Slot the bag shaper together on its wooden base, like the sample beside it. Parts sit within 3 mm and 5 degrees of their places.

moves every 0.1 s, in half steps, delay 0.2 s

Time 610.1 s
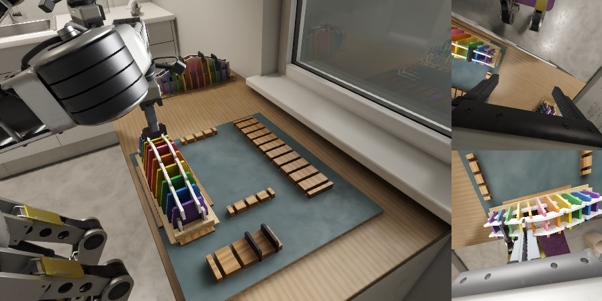C538 R446588389499600500546500411005e459526319 L402560443500600500436500577110e339517475

R502514499
R502516499
R499518498
R500518500
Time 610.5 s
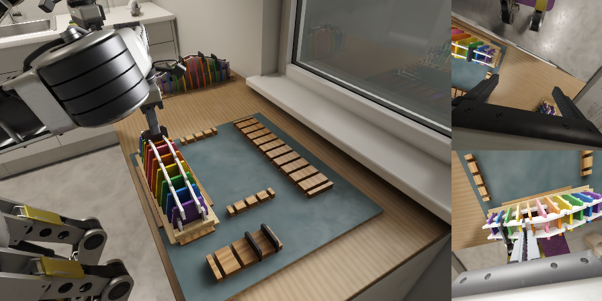C538 R447591389501600500546500411005e459526319 L402560443500600500436500577110e339517475

R500518500
R500516500
R500510500
hold
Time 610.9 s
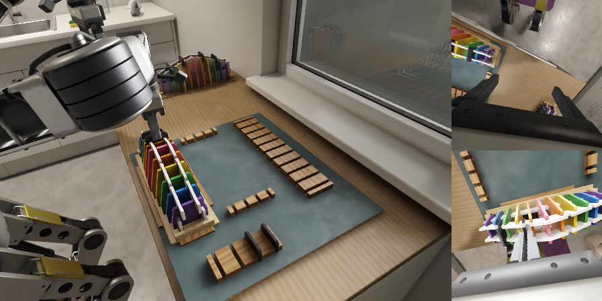C538 R447595389501600500546500411005e460528319 L402560443500600500436500577110e339517475

hold
R500508500500500500511
hold
hold
hold
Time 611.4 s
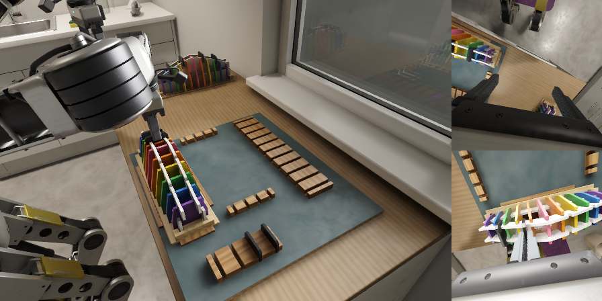C538 R447595389500600500546500411016e460528319 L402560443500600500436500577110e339517475

R502484499499498498500
R504460495500496500500
R513450486500490500500
R528458468500478500500
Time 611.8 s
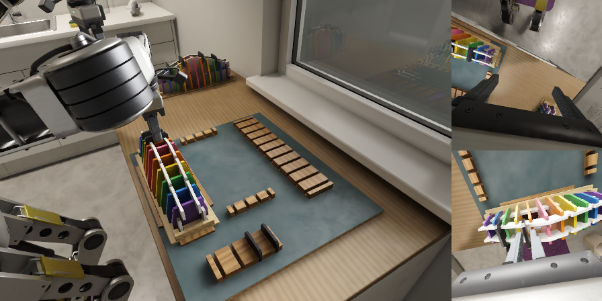C538 R447593389501600500547499412016e460528319 L402560443500600500436500577110e339517475

R544480452500464500500
R558504439500454500500e491522436
R562520432500448500500e488528431
R564524431500448500500
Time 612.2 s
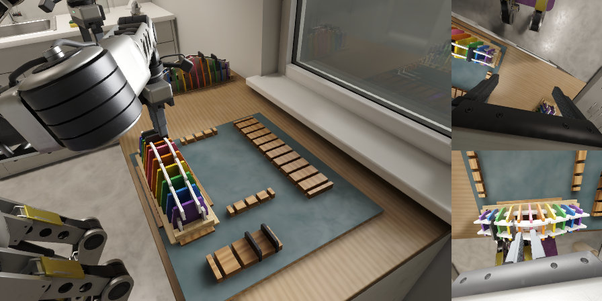C538 R454587381501600500563500423016e459528311 L402560443500600500436500577110e339517475

R564524431500448500500
R564524431499446498500
R563524429499446498500
R563524429499446498500
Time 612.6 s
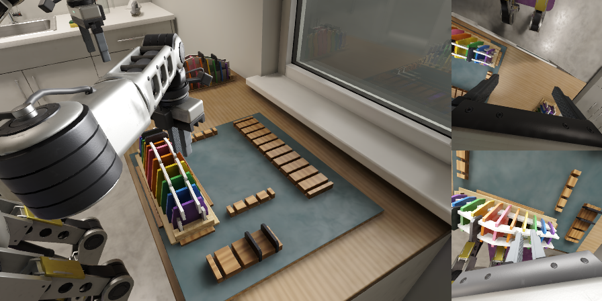C538 R468591366500600501588500452016e456535297 L402559443500600500436500577110e339517475

R562524432500446500500
R562526432498448501500
R564524431499448498500
R564524431499446498500
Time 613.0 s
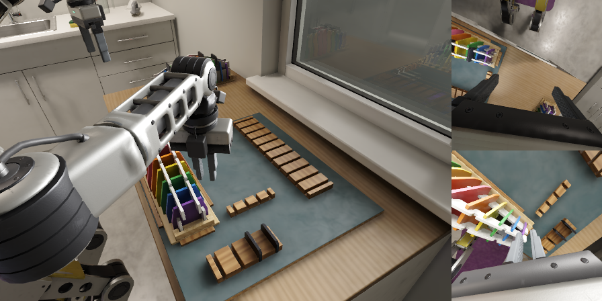C538 R482597351500600501599500490016e452541286 L402560443500600500436500577110e339517475

R562522432500446500500
R560522436500450500500
R550534446499458498500
R534558462499470498500
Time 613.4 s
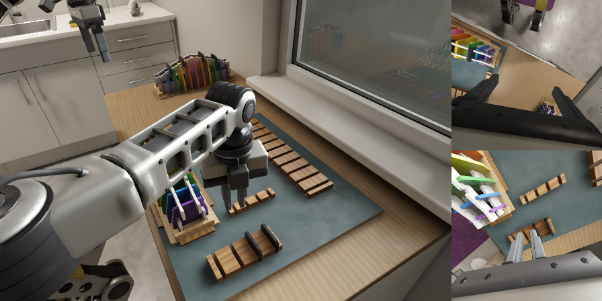C538 R495602337500600501596500528016e449545282 L402560443500600500436500577110e339517475

R520564479500482500500e503504505
R508550491e504500507
R502528499
hold
